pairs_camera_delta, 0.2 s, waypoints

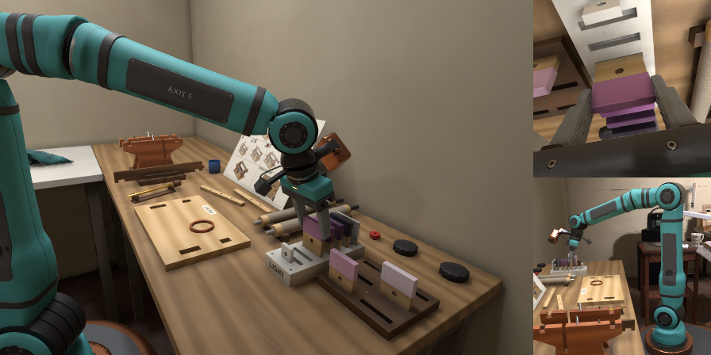R 99 101 652, 24 86 45, -54 -27 80, 61. Camera 386, 2 -95 -31

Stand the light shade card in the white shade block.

position x=+0 y=+10 z=+3 rotation rx=+0.1 ry=-0.1 rz=+0.1 grip=-9
